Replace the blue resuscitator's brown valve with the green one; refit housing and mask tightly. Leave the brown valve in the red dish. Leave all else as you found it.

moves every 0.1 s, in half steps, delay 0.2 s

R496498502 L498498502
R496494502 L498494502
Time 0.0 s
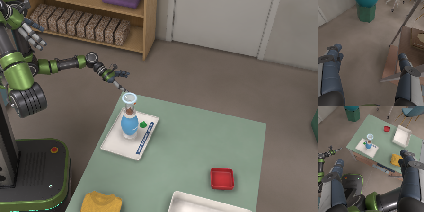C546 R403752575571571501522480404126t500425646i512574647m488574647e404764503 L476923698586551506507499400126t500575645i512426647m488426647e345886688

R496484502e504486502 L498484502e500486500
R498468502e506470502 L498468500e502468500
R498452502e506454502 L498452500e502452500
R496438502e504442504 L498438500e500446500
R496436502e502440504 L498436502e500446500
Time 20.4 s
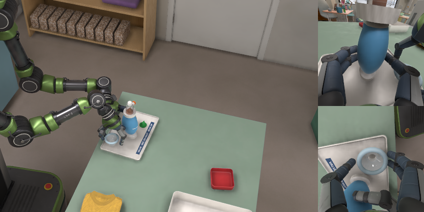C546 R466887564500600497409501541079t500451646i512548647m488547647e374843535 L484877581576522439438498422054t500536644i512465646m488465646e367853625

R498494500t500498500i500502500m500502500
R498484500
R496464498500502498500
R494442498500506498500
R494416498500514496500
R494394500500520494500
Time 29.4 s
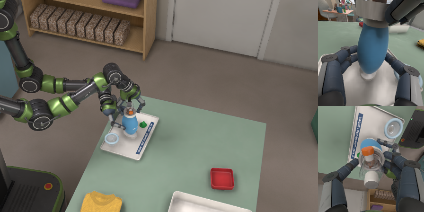C546 R486855580500600500400500503057t500462645i512537647m488535646e395825545 L484877581576522439438498421054t500536644i512465646m488465646e367853624

R498498498498640498500i500502500
R500498498498640498500
R498496498498628498500t500505500i500495500m500495500
R498496496498606500500
Rt500505500i500495500
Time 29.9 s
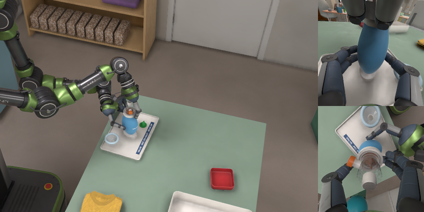C546 R486856580500600500448500585065t500458646i512541647m488540646e403811554 L484877581576522439438498422054t500536644i512465646m488465645e367853624

R496498496500506500500t500499500i500495500m500495500
R498498498500450500500i500495500m500495500
R498498500500404500500t500504499i500498500m500498500
R498498500500376500500t500517497i500490498m500491498
R496498498500364498500t500530492i500481496m500481496
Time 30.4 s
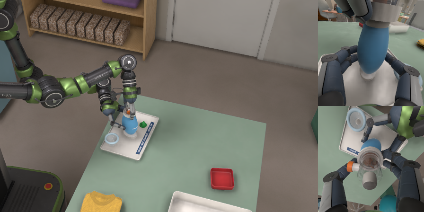C546 R486855580500600500465500594056t500460646i512534647m488533646e404810554 L484877581576522439438498422054t500536644i512465646m488465645e367853624

R498498498500360498500t500531490i500477494m500479494
R498496498500360498500t500522494i500482496m500484497
R500496498500372498500t500518495i500484496m500486497
R500496498500394498500t500516497i500487498m500488498
R500496498500426496500t500514497i500487497m500489498
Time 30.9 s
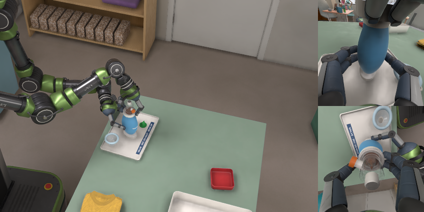C546 R486855580499600500402499522049t500467645i512534646m488531646e395825546 L484877581576522439438497421054t500536644i512465646m488465645e366853625

R500496498500460498500t500513497m500490498
hold
Rt500512498i500488498m500490498
hold
hold
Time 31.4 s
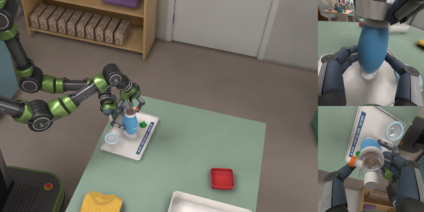C546 R486855580500600500402500480049t500466645i512534646m488532646e394827543 L484877581576522439438497421054t500536644i512465646m488465645e367853625

R498498498t500506499i500494499m500495499
R498498498500506498500t500500499i500500501m500500501
R500498498500526498500t500499500i500502500m500502500
R500498498500550498500t500497500i500502500m500503500
R498500498500584500500t500496500i500503500m500503500
R498502500500614500500t500494500i500505500m500506500
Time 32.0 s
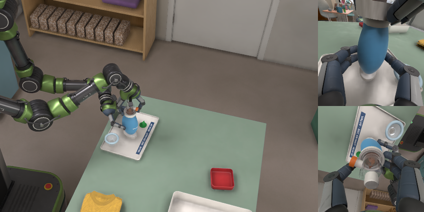C546 R486855580500600500400500492054t500465645i512537647m488535646e394826543 L484877581576522439438497421054t500536644i512465646m488465645e367853625

R498500500500632500500
R498498500498638498500i500502500
R498496498498640498500
R498496498498636500500t500504501i500496500m500496500
R498496496498618500500t500505501i500495500m500495500
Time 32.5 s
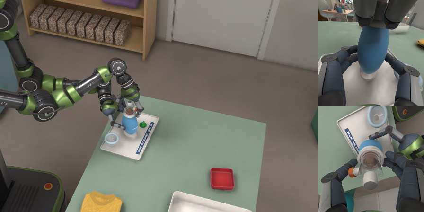C546 R486855580500600500432500573064t500459645i512541647m488540646e400816552 L484877581576522439438498422054t500536644i512465646m488465645e367853624

R498496496498588500500i500495500
R496498496498534500500t500499500i500495500m500495500
R496498498500478500500i500495500m500495500
R496498498502424500500t500509498i500494499m500494499
R498498500502388500500t500523495i500486497m500486497
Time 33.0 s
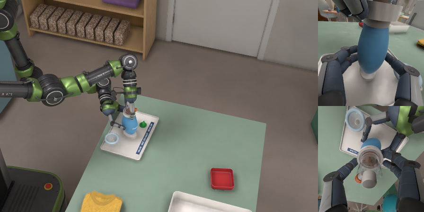C546 R486855580500600499476501597056t500461646i512534647m488534647e407804555 L484877581576522439438498422054t500536644i512465646m488465645e366853625

R498498498500368500500t500534489i500477494m500478494
R498498498500362498500t500529491m500481495
R498498498500360498500t500525493i500478495
R498498498500364498500t500517496i500485497m500487497
R500496498500382496500t500506499i500495499m500496499
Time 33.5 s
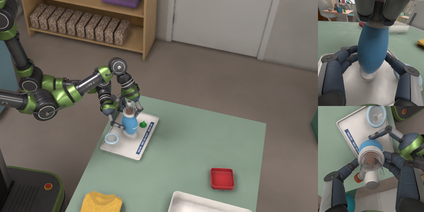C546 R486855580499600500409499542048t500467644i512534646m488531646e397822548 L484877581576522439438497421054t500536644i512465646m488465645e366853625

R502496496500412496500t500499500i500501500m500501500
R500496498500466496500t500498500i500502500m500502500
R500498498500522498500t500497500i500502500m500502500
R496500498500576500500t500496500i500503500m500503500
R496500498500612500500t500494500i500505500m500507500
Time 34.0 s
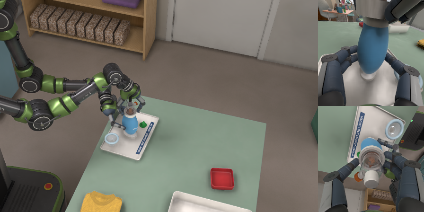C546 R486855580500600500400500492054t500465645i512537647m488534646e394826544 L484877580576522439438497421054t500536644i512465646m488465645e367853625

R498500498500632500500t500495501i500504500
R498498498500638500500i500502500m500505501
R500496498498640500500m500502501
R498496498498636500500t500505500i500496500m500495500
R498496498498618498500t500505500i500495500m500495500
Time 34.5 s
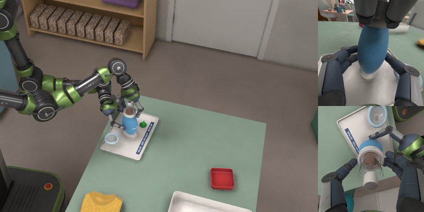C546 R486855580499600501431499573065t500459645i512541647m488541647e400816551 L484877581576522439438498422054t500536644i512465646m488465645e367853624

R498496496498588498500t500505500i500495500m500495500
R496496496498534500500t500499500i500495500m500495500
R496498498500480500500t500499500i500495500m500495500
R496498500500424500500t500504500i500497500m500498500
R498498500500388500500t500517497i500490498m500490498
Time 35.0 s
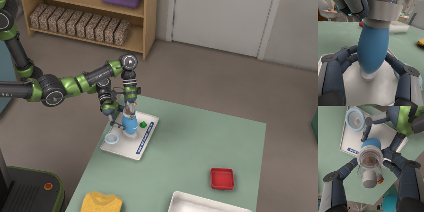C546 R486855580500600500476500597056t500461646i512535647m488534647e406805555 L484877581576522439438498422054t500536644i512465646m488465645e366853625

R498498498500368500500t500530491i500481495m500481495
R498498498500362500500t500530490i500478494m500480495
R498498498500360498500t500525493m500482496
R498496498500364498500t500517496i500484497m500487497
R500496496500382496500t500506499i500495499m500496499
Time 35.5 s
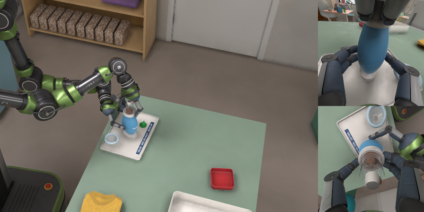C546 R486855580499600500409499542048t500467644i512534646m488531646e397822548 L484877581576522439438497421054t500536644i512465646m488465645e366853624

R500496496500412496500t500499500i500501500m500501500
R500496498500466496500t500498500i500502500m500502500
R500498498500520498500t500496500i500502500m500502500
R498500498500576500500t500496500i500503500m500503500
R498500498500612502500t500494500i500505500m500507500
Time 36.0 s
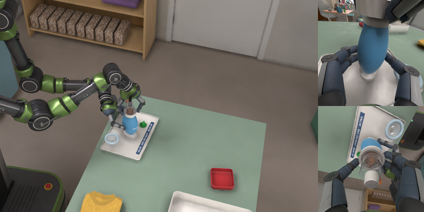C546 R486855580501600500400501492054t500465645i512537647m488535646e394826543 L484877580576522439438498421054t500536644i512465646m488465645e367853625

R498500498500632500500m500507500
R498498500498638500500t500496501i500502500m500505501
R498498498498640498500m500501501
R498496500498638498500t500505500i500496500m500495500
R498496498498618498500t500505500i500495500m500495500
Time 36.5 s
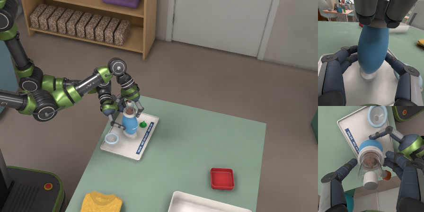C546 R486855580499600500431499573066t500458645i512541647m488542647e400816552 L484877581576522439438498422054t500536644i512465646m488465645e367853624

R498494496498588500500t500505500i500495500m500495500
R496496496500532500500t500499500i500495500m500495500
R496496498500478500500t500499500i500495500m500495500
R496498498500424500500t500501500i500499500m500499500
R498496498500390500500t500511498i500494499m500494499
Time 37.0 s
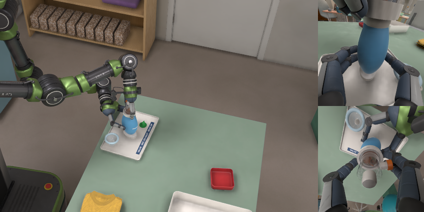C546 R486855580500600500476500597056t500461645i512535647m488534647e406805555 L484877581576522439438498422054t500536644i512465646m488466645e366853624

R498496498500370500500t500524495i500485497m500485497
R498494498500362498500t500534488i500476493m500476493
R498492498500360498500t500528491i500477494m500480495
R498492498500362498500t500525493m500481495
R500490498500382498500t500520495i500482496m500484496
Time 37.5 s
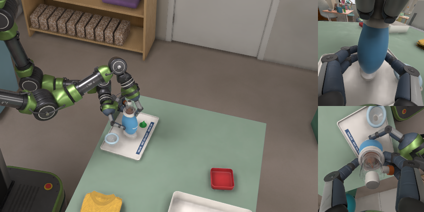C546 R486855580499600500409499542048t500467644i512534646m488531646e397822548 L484877581576522439438497421054t500536644i512465646m488466645e366853625

R500488498500408496500t500518496i500484497m500486497
R500488498500444496500t500516496i500485497m500487497
Rt500515497m500488498
hold
Rt500514497i500486497m500489498
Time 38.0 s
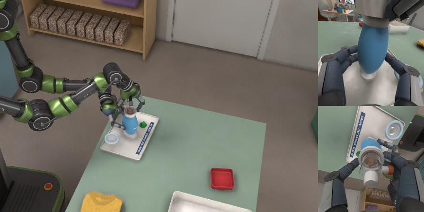C546 R486854580500600500402500481049t500466645i512534646m488531646e395827543 L484876581576522439438497421054t500536644i512465646m488466645e367853625

hold
Rt500513497i500487498m500490498
Rt500507499i500493499m500495499
R498494498t500501500i500499500m500499500
R498496498500514500500t500499500i500501500m500501500
R498496498500536500500t500498500i500503500m500503500
R496500498500568500500t500496500i500503500m500503500
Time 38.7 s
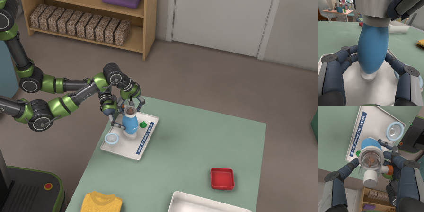C546 R486854580500600500402500482052t500465645i512536647m488533647e395827543 L484877581576522439438497421054t500536644i512465646m488466645e367853624

R496500500500600500500t500494500i500506500m500507500
R498502500500624500500m500507500
R498502498500636500500t500496500i500502500m500505500
R498502498498640498500m500502500
R498500498498640498500
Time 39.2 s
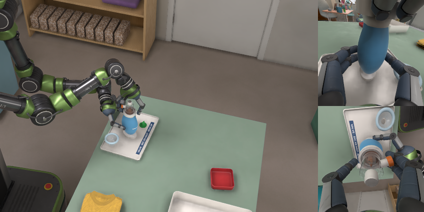C546 R486854580499600501413499549065t500459645i512541647m488541647e398821549 L484877581576522439438497422054t500536644i512465646m488466645e367853625

R498500498498628498500t500505500i500495500m500495500
R498500496498606500500
R498500496498560500500i500495500m500495500
R498498498500506500500t500499500i500495500m500495500
R496498500500448500500t500499500i500495500m500495500
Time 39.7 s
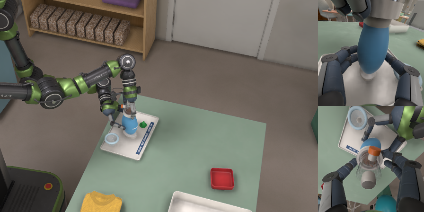C546 R486855580500600499479501598058t500462645i512537647m488537647e407804555 L484877581576522439438498422054t500536644i512465646m488466645e366853625

R496498500502404500500t500504499i500497499m500498499
R496498498500376500500t500517497i500490498m500491498
R498498498500364500500t500529492i500482495m500482495
R500498498500360498500t500531490i500477494m500479495
R500498498500360498500t500525492i500478494m500483496
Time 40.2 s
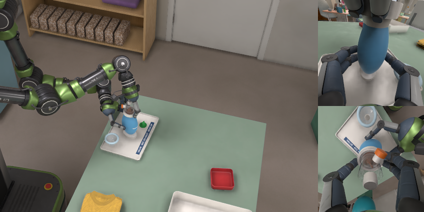C546 R486855580499600500426499567049t500466645i512534646m488531646e399817551 L484877581576522439438497421054t500536644i512465646m488466645e366853625

R500496498500372498500t500512498i500489498m500491499
R500496496500394496500t500499500i500499500m500499500
Rt500497500i500501500m500501500
R500498498500494498500t500497500i500502500m500503500
R498498498500550500500t500496500i500503500m500503500
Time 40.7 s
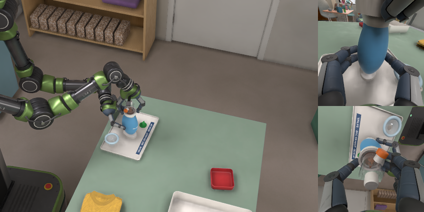C546 R486854580500600500401500488052t500465645i512536646m488533646e395826543 L484877581576522439438497421054t500536644i512465646m488466645e367853625

R496500498500596500500t500495500i500504500m500507500
R496500500500624500500t500495501i500505500m500507500
R498498498498638500500i500503500m500505501
R498498498498640500500i500501500
R500496498498640498500
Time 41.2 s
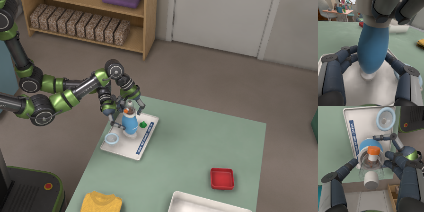C546 R486855580499600501413499549065t500459645i512541646m488541646e397821549 L484877581576522439438498421054t500536644i512465646m488466645e367853624

R498496498498628498500t500505500i500495500m500495500
R498496498498606498500
Rt500505500i500495500m500495500
R496498496500506500500t500499500i500495500m500495500
R496498498500450502500t500499500i500495500m500495500
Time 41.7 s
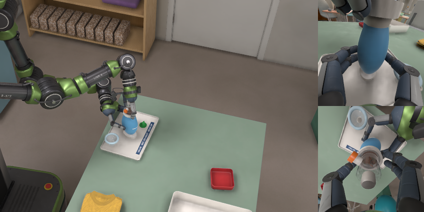C546 R486854580501600500479501598058t500462645i512537646m488537647e407804555 L484877581576522439438498422054t500536644i512465646m488466645e366853625

R498496498500404500500t500504500i500498500m500498500
R498496500500378500500t500517497i500490498m500490498
R498494498500364500500t500529492i500481495m500481495
R498494498500360498500t500533488i500476493m500477493
R498492498500360498500t500526492i500478494m500482495
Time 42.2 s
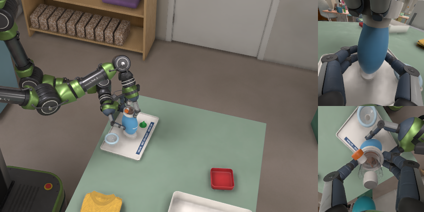C546 R486854580499600500426499567049t500466645i512534646m488531646e400817551 L484877581576522439438497421054t500536644i512465646m488466645e366853625

R500490498500372496500t500523494i500480496m500482496
R500488496500394496500t500520495i500482496m500485497
R500488496500426496500t500517496i500484497m500487497
R500488498500460498500t500516497i500485498m500488498
Rt500515497i500485497m500489498
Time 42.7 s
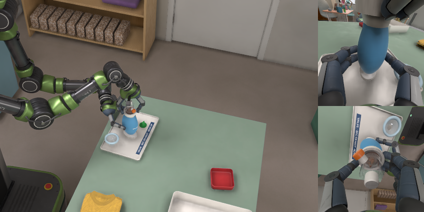C546 R486854580500600500401500487049t500467645i512534647m488531646e395826543 L484877580576522439438497421054t500536644i512465646m488466645e367853624

R500490498500496498500t500514497
R498492498t500513497i500486497m500490498
Rt500512497m500491498
R498492498t500509498i500490498m500493499
Rt500503500i500497500m500498500
R498494498500506498500t500499500i500501500m500501500
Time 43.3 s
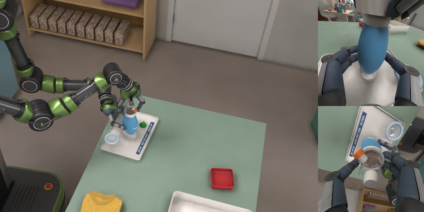C546 R486854580500600500402500480050t500466645i512534647m488532646e395826543 L484876581576522439438497421054t500536644i512465646m488466645e367853624

R498496498500524498500t500498500i500502500m500502500
R496498500500550500500t500497500i500503500m500503500
R496502500500584500500t500496500i500504500m500503500
R496502500500612500500t500494500i500506500m500506500
R498502498500632500500i500504500
R498502498500638500500i500501500
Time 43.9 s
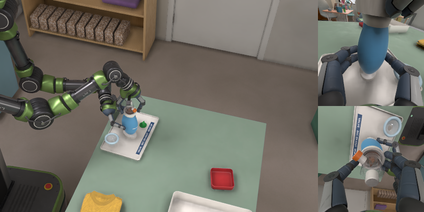C546 R486853580500600500401500512058t500462646i512539647m488536647e396824546 L484877581576522439438497421054t500536644i512465646m488466645e367853625

R500500498500640498500
R498500498498636498500t500504500i500496500m500496500
R498500498498616500500t500505500i500495500m500495500
R498498496498588500500t500501500
R498498496500532500500t500498500i500495500m500495500
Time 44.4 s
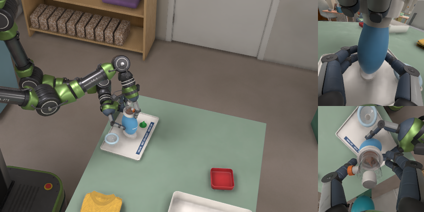C546 R486854580500600500456500590063t500460645i512540647m488539647e405808554 L484877581576522439438498422054t500536644i512465646m488466645e366853624

R496498498500478500500i500495500m500495500
R496498498500424500500t500504499i500498499m500498499
R498496500500388500500t500516497i500490498m500490498
R498496498500368500500t500501500i500498500m500498500
R498494498500362498500t500510499i500490499m500491499
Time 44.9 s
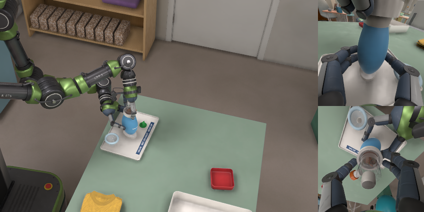C546 R486854580500600500457500590055t500461645i512534647m488533646e403812553 L484877581576522439438498421054t500536644i512465646m488466645e366853624

R498492498500360498500t500520495i500480495m500483496
R500492498500364498500t500526493i500477494m500480495
R500490498500382496500t500521494i500480494m500483495
R502490496500408496500t500519496i500481496m500482496
R500490496500444496500t500516497i500483497m500485497
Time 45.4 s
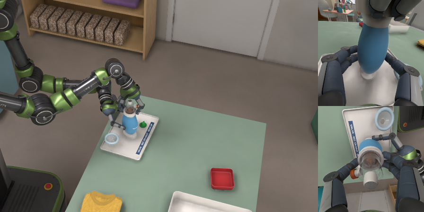C546 R486854580499600500401499513049t500466644i512533647m488531646e395825545 L484877581576522439438497421054t500536644i512465646m488466645e367853625

Rt500514497i500484497m500486497
R500490498t500512498i500485497m500487498
Rt500511498
Rt500510498i500485497m500488497
Ri500486497
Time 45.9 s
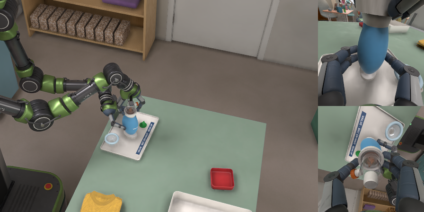C546 R486854580499600500402499480050t500465645i512533647m488531647e395826543 L484877581576522439438497421054t500536644i512465646m488466645e367853624

R500492498t500505499i500493499m500494499
Rt500501500i500500501m500500501
R500494498500514498500t500499500i500501500m500501500
R498496498500536498500t500497500i500502500m500502500
R498498498500568498500t500496500i500503499m500503499
R496500500500602500500t500494500i500506499m500507499
R496500500498626500500m500507499
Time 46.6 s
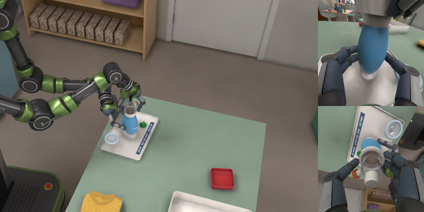C546 R486853580500600501400500496056t500463645i512537647m488536647e395826544 L484877581576522439438497421054t500536644i512465646m488466645e367853625

R498502500498638500500m500505500
R498502500498640500500i500501500m500501500
R498500498498640500500
R498498498498628498500t500505500i500495500m500495500
R498498496498606498500m500495500
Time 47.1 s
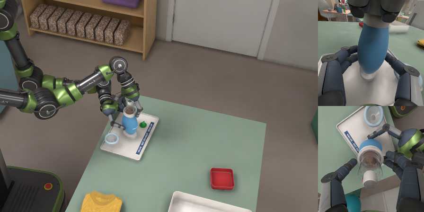C546 R486854580499600501440499580066t500458645i512542647m488541646e402814553 L484877581576522439438498422054t500536644i512465646m488466645e367853624

Ri500495500m500495500
R496498496500506500500t500499500i500495500m500495500
R496498498500448502500i500495500m500495500
R498496498500404500500t500501500i500499500m500499500
R498496498500376500500t500511499i500494499m500494499
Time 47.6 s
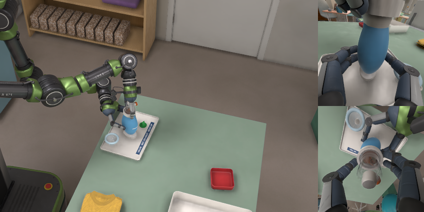C546 R486854580500600500471500596057t500461645i512535647m488535647e406806555 L484877581576522439438498422054t500536644i512465646m488466645e366853624

R498496498500364498500t500524495i500485497m500485497
R498494498500360498500t500534488i500475493m500476493
R498494498500360498500t500526492i500478494m500482495
R498492498498372498500t500519495i500482496m500486497
R500490496500394496500t500515497i500485497m500488498
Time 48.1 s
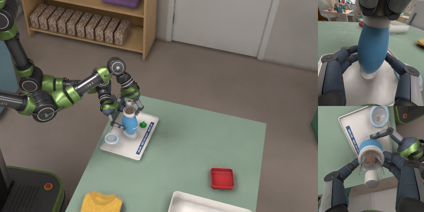C546 R486854581499600500405499532048t500467644i512534647m488531646e396823547 L484877581576522439438498421054t500536644i512465646m488466645e366853624

R500490496500426496500t500513497i500487497m500489498
Rt500513497i500486497m500491498
R500492498500484498500t500512497i500487497
Rt500512498
hold
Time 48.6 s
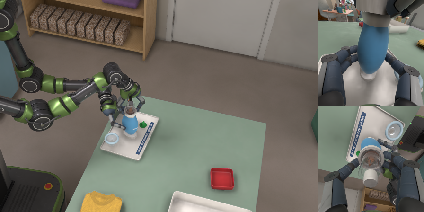C546 R486854580500600500402500481049t500467645i512534646m488531646e395826543 L484877580576522439438497421054t500536644i512465646m488466645e367853625

hold
R498494498t500509498i500490498m500493499
R498496498500506498500t500503500i500497500m500498500
R498496498500526498500t500499500i500501500m500501500
R498498498500550500500t500498500i500502500m500502500
R498498498500586500500t500497500i500503500m500503500
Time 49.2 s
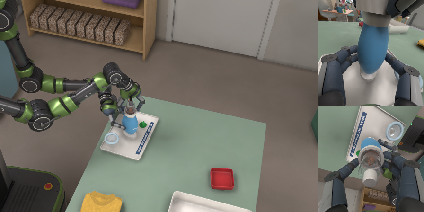C546 R486853580500600500401500484051t500465645i512535647m488533646e395826543 L484877581576522439438497421054t500536644i512465646m488466645e367853625

R498500498500614500500t500496500i500504500m500503500
R498500498500632500500t500494500i500505500m500506500
R498502500500638500500
R498500498498640500500i500501500
R498500498498636498500t500505500i500495500m500495500
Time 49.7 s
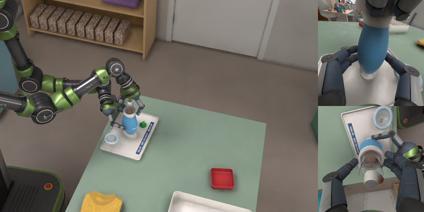C546 R486854580499600501418499558063t500460645i512541647m488539646e398819550 L484877581576522439438498421054t500536644i512465646m488466645e367853625

R498498498498616498500t500505500i500495500m500495500
R498498496498588498500t500505500i500495500
R498498496500532500500t500499500i500495500m500495500
R496498498500478502500t500499500i500495500
R496498500500424502500t500509499i500494499m500495500
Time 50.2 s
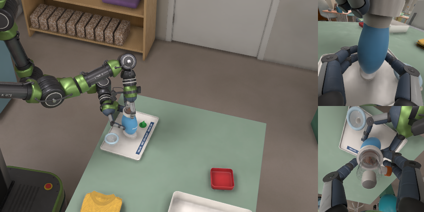C546 R486854580501600500480501598056t500462645i512536647m488535646e407803555 L484877581576522439438498422054t500536644i512465646m488466645e366853624

R496496500500390500500t500523495i500486497m500486497
R498496498500368498500t500533489i500478494m500478494
R498494498500362498500t500528491i500479494m500481495
R500492496500360498500t500524494i500479495m500482496
R500492498500364498500t500520496i500483497m500485497
